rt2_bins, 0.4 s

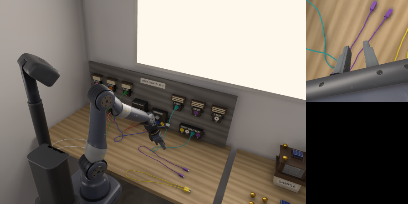R 428 -220 145, 29 -38 -88, -81 -59 -1, 27. Base. Camera -566 -613 1037, 79 38 -49, 45 -89 4

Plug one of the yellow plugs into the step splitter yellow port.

0 58 109 77 128 127 40 199 128 128 128
